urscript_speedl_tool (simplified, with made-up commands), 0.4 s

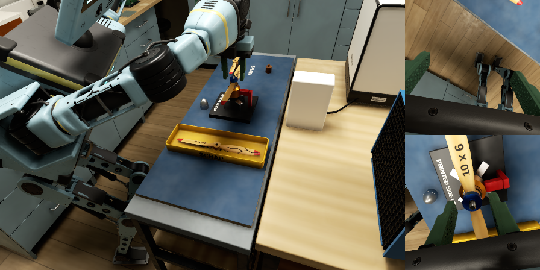R 62 433 757, 0 100 0, 94 0 -34, 44. L -41 304 1051, 0 100 0, 2 0 -100, 110. Base. Camera 577, -6 67 74, 100 9 0

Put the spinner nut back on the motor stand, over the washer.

right: speedl(in_tool([-0.013, -0.071, -0.054, 0.00, 0.00, -0.91]), a=5)
right: rq_move(153)
left: speedl(in_tool([0.000, 0.000, 0.000, 0.00, 0.00, 0.00]), a=5)
left: rq_move(0)
set_base([0.000, 0.000, 0.000])
